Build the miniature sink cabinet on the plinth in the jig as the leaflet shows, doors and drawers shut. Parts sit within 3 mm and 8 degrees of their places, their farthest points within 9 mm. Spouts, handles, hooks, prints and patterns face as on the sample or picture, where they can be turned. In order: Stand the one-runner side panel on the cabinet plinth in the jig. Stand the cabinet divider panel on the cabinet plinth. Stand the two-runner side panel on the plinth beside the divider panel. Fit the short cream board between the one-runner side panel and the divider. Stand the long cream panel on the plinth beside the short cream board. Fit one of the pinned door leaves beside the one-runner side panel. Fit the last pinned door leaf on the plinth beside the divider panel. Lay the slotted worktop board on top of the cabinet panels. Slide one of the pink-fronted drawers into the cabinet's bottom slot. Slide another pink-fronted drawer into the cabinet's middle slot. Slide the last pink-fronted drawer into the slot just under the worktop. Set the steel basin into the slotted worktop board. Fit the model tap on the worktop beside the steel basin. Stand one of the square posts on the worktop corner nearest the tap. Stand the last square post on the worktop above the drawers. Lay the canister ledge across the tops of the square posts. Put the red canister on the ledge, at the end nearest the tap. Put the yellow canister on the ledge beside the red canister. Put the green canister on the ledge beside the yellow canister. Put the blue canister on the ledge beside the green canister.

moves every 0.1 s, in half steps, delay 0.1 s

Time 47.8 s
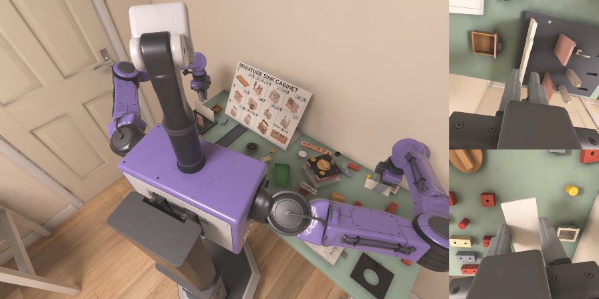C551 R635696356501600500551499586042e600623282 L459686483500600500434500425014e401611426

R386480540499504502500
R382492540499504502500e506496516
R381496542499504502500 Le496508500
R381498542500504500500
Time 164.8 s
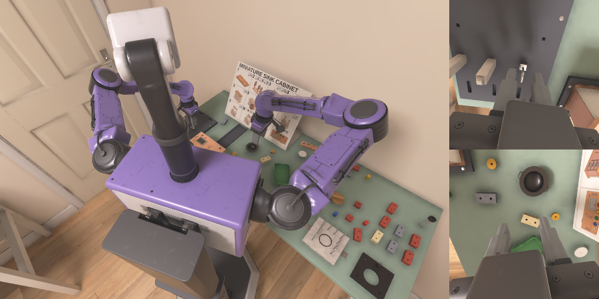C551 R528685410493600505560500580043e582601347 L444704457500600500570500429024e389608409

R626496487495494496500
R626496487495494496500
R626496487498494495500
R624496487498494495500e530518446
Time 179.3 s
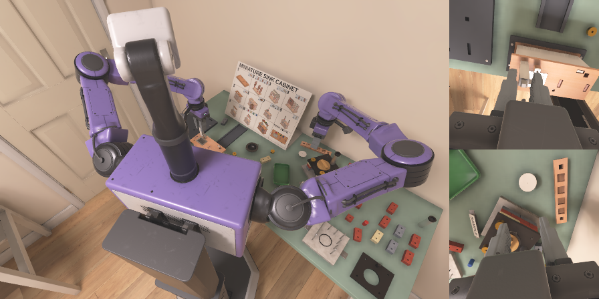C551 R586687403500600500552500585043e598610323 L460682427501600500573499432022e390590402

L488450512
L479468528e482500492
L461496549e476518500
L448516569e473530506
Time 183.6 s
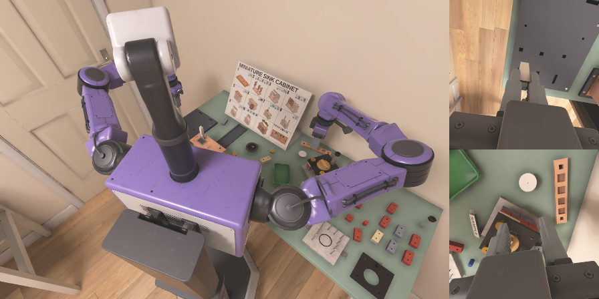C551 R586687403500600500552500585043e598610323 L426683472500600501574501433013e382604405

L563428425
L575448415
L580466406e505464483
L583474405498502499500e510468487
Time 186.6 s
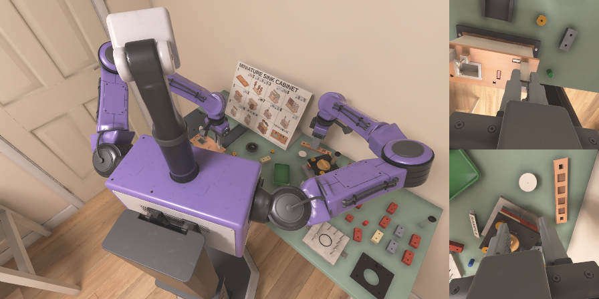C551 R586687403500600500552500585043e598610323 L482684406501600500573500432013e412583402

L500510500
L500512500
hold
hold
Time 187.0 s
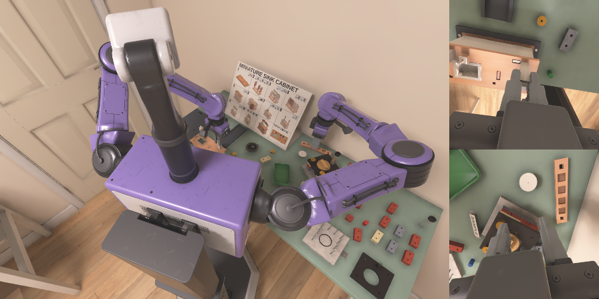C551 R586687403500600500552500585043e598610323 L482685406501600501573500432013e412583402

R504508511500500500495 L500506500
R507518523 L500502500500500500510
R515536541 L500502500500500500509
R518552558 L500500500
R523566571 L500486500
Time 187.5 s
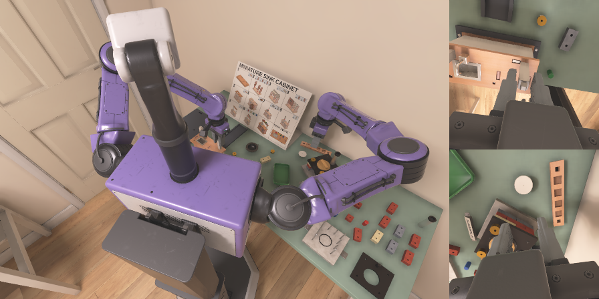C551 R588690407500600500552500585038e596611327 L482685406500600501573500431023e412583402

R525572577 L500472500
R523574567 L499452502e481486489
R519572552 L499440506e475486487
R511560531 L497444521
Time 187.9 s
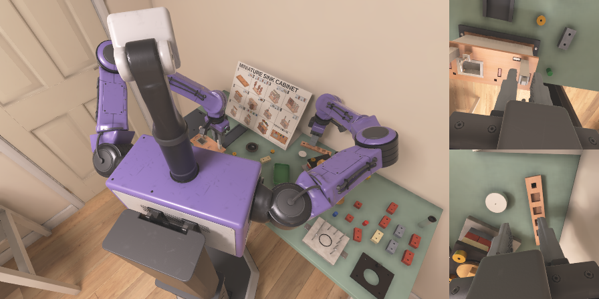C551 R592702420500600499552501585038e590617342 L482681406501600501573500432022e411581400

R505544513 L496460540
R501522503 L493480571
R500510500 L489494595
R499502502 L487502614e497536527
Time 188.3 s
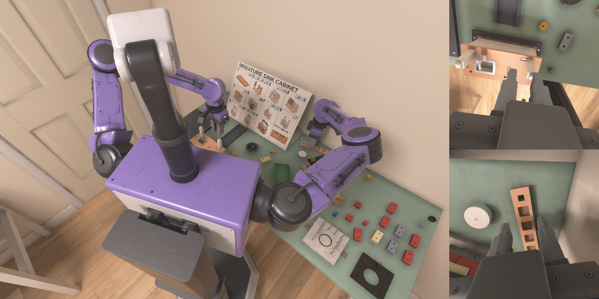C551 R594711423500600500552500585038e587623347 L482672413501600501573500431022e407580399

L486504621500500500540e501540529
L487504623500500500540e507542529
L486502621502500501540e515542526
L488502621502500501534e522542525
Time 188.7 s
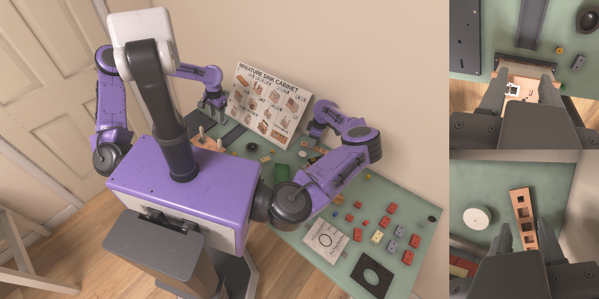C551 R594712424500600500552500585038e587623347 L479673435501600500573499431061e407587404

L488502621e531544524
L487502623e540548524
L487504619e544554524
L491508605
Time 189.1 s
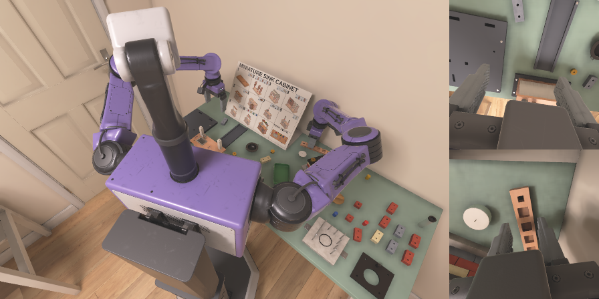C551 R594712424500600500552500585038e587623347 L477673457500600500573500431094e412596409

L493512586
L496520555
L499522528
L500518509
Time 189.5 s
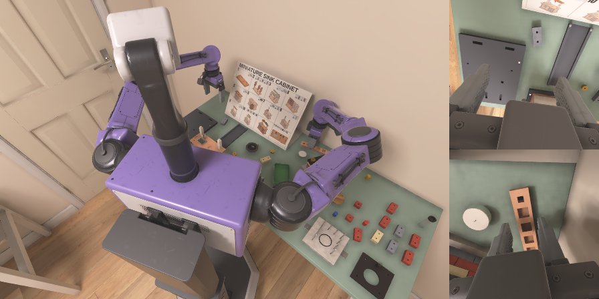C551 R594712424500600500552500585038e587623347 L475675474500600500573500431094e421605412

hold
hold
hold
hold
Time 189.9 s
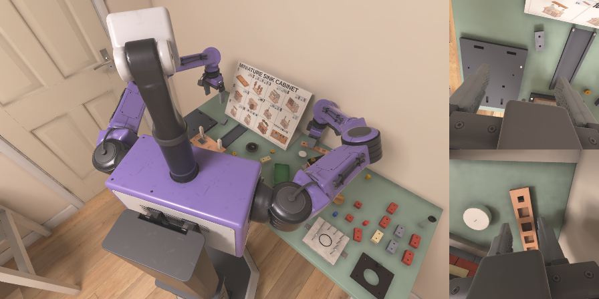C551 R594712424500600500552500585038e587623347 L475678475500600500573500431094e421607412

R499512502
R498524504
R498534504e494526508 Le500500500
R499534502
R500524500
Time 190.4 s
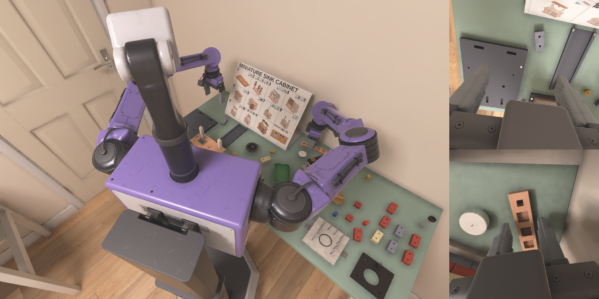C551 R593715424500600500552500585038e586625348 L475677475500600501573500431094e421607412

hold
hold
R500498500500500500462
L500500500
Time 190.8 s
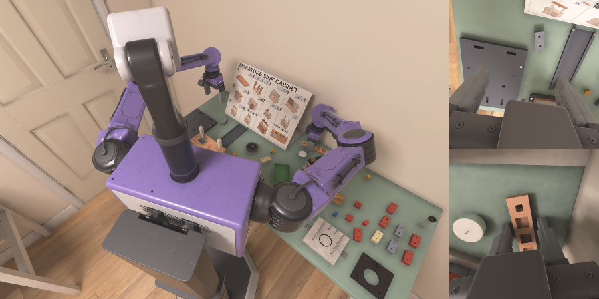C551 R593718424500600500552500585038e586627349 L475677475500600501573500431094e421607412

R499500502
hold
hold
hold
R501486498
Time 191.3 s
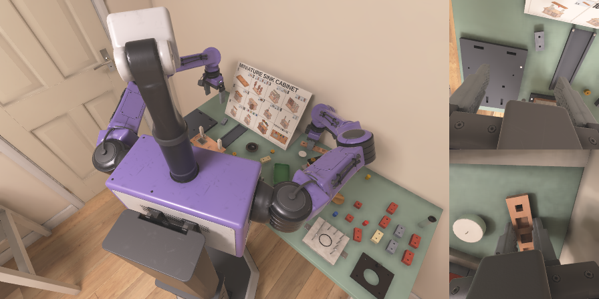C551 R593718424500600500552500585026e586627349 L475678475500600500573500431094e421607412

R501470498
R500438500
R500412500
R500388500
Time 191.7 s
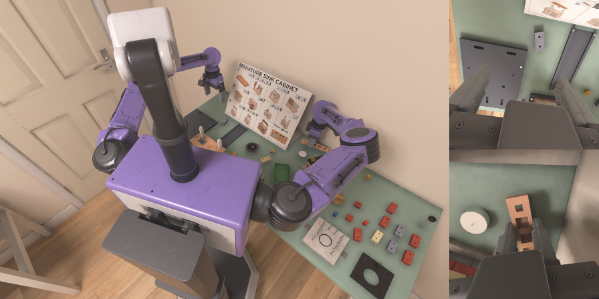C551 R593711424500600500552500585026e587624348 L475678475500600500573500431094e421607412

R498378499e510448476
R496374500499502502500e507450479
R489376500e504454482
R472382499
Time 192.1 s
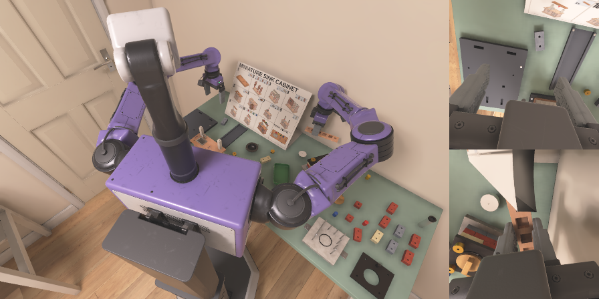C551 R593689424500600500553500585026e589614343 L475678475500600500573500431094e421607412

R451394498500502500500
R420418498498504499500
R399442497498504499500
R383468497498504499500e481468509
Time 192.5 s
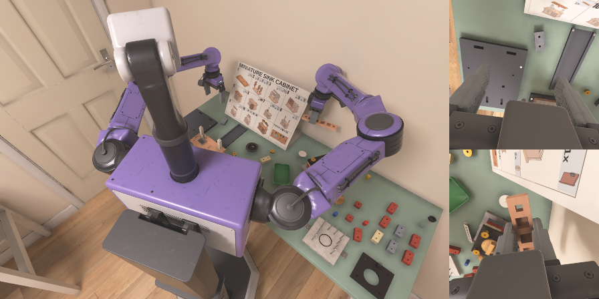C551 R583671424500600500554500584026e588605341 L475677475500600500573500431094e422607412

R377486496500506500500e480476515
R373498495499506502500e475480522
R373502495499506502500e468478528
R373504495499506502500e462478531
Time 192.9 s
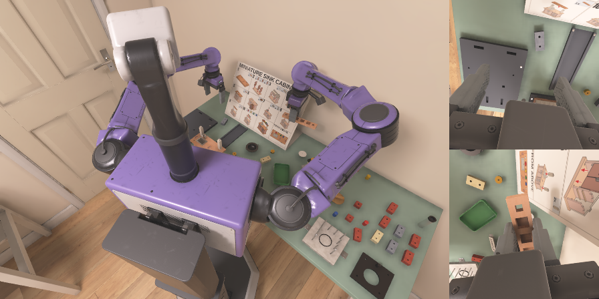C551 R560668424500600500557500582026e584599344 L475678475500600500573500431094e421607412

R373504497e459480534
R373502497502506501500e453480536
R374502497502506501500e448482538
R375502496500506500500e441482540
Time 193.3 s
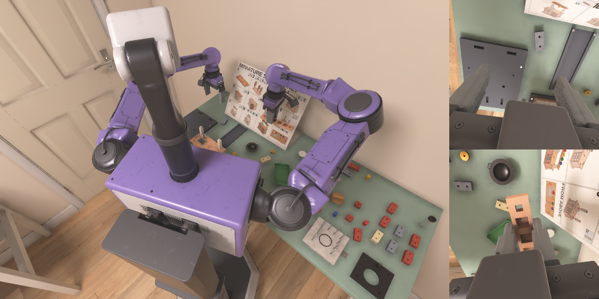C551 R536669423500600500560500580026e576595350 L475678475500600500573500431094e421607412

R373502495499506502500e437486540
R373502495e430486539
R373502495502506501500e427490538
R374502497502506501500e423492536
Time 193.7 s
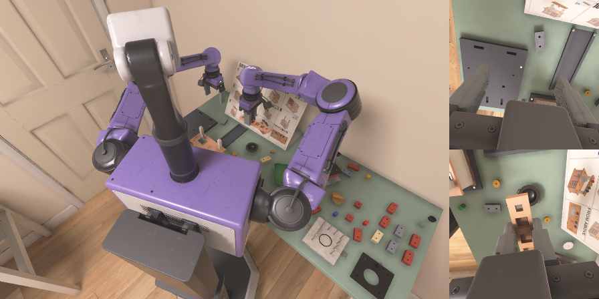C551 R513669422500600500563500578026e564592358 L475678475500600500573500431094e421607412

R373502495500506500500e417496536
R375502496499504502500e413500534
R373504495499504502500e409504528 L500500500
R377502496502506501500e409508523
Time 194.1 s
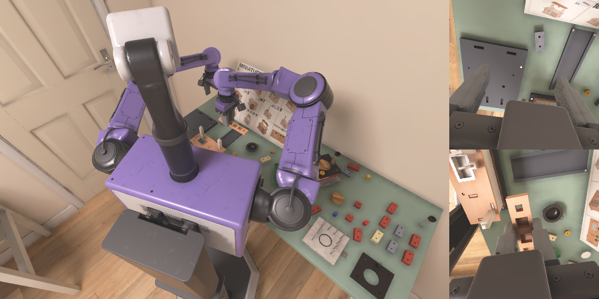C551 R490670422500600499566500575026e549591365 L475677475500600501573500431094e421607412

R384504495502506501500e411512520
R408514497e428516514
R434524497e447520512
R465532500502502501500e469520511
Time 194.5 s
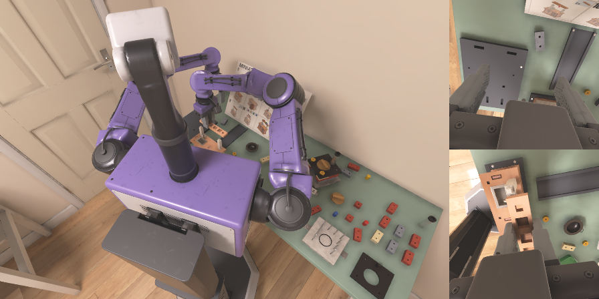C551 R469672421500600500568500573026e532593369 L475677475500600501573500431094e422607412

R485532500
R497522501
R500510500
hold
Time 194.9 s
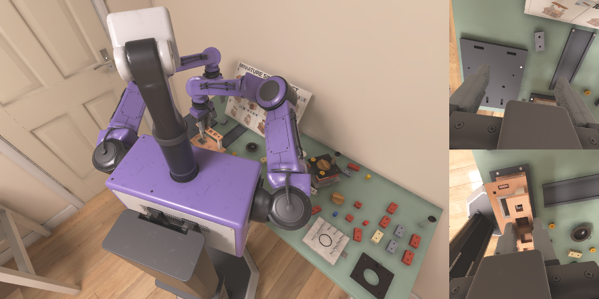C551 R466677421500600500569500573026e528596370 L475678475500600500573500431094e422607412

hold
hold
R501504498498500499500
R501508498
R501512498497502501500
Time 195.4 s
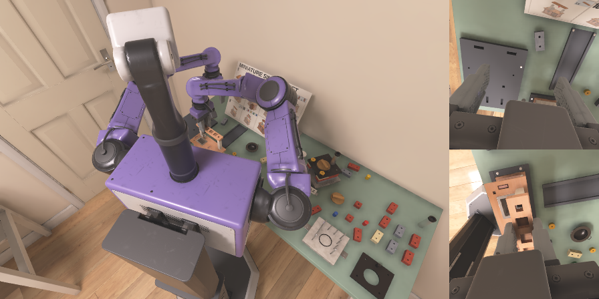C551 R466677421500600500569500573026e528597370 L475677475500600500573500431094e422607412

R500514500
R502514501
R502514501
R500512500
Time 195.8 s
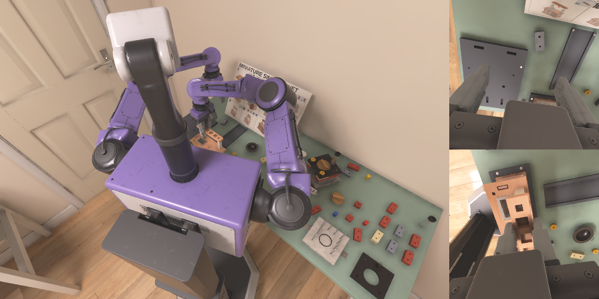C551 R466679421499600499569501572026e528598371 L475677475500600501573500431094e422607412

hold
hold
R501504498
R501500498499498497510
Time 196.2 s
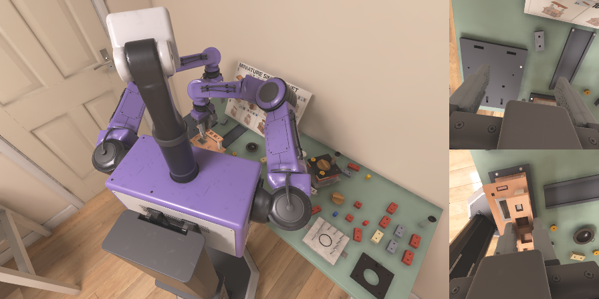C551 R466680421499600500569501572026e528598371 L475677475500600501573500431094e422607412

R500500500499500497509
hold
hold
R501496498
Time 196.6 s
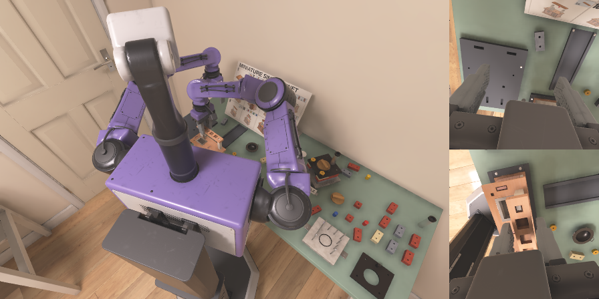C551 R466680421500600499569501572035e528598371 L475678475500600500573500431094e422607412

R501486498
R501472498
R506454496
R516444489
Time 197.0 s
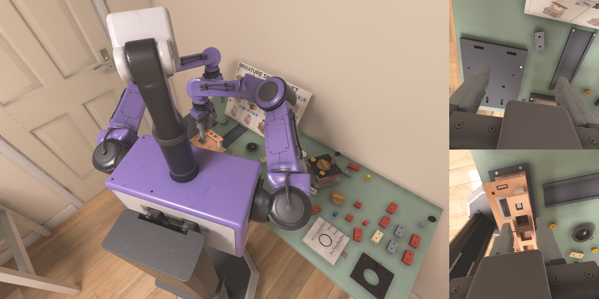C551 R466678421500600499569500572035e528597370 L475677475500600500573500431094e422607412

R536452479e544468484
R556472466
R579498454
R596514446
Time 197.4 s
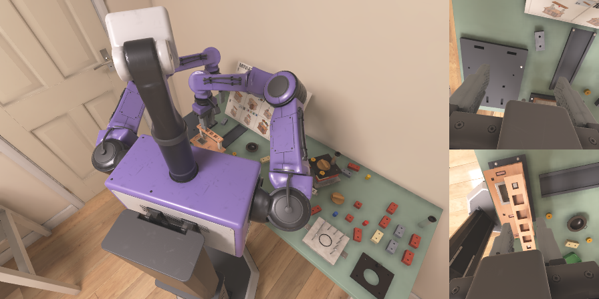C551 R472669418500600500569500572035e535591367 L475677475500600500573500431094e422607412

R603522438e597480462
R604524437498498499493
R605526435
R605526435e593494447
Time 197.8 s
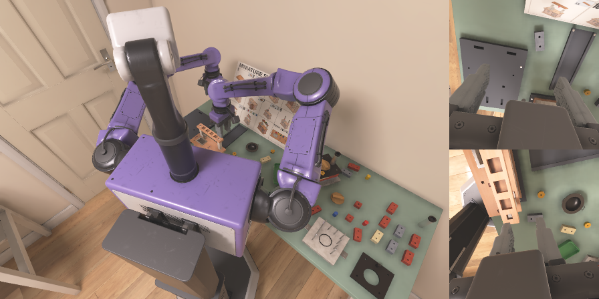C551 R490672407500600500569500572027e552586360 L475678475500600500573500431094e422607412

R605526435e594500441
R606526437e592506435
R606526437e586508429
R606524437e585514421
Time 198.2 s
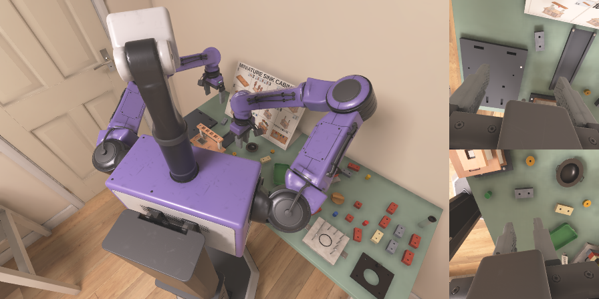C551 R509677395500600500569501572028e569586349 L475678475500600500573500431094e422607412

R607524436e582520414
R607524436e579528406
R605526435e575536398
R604526437e572550390
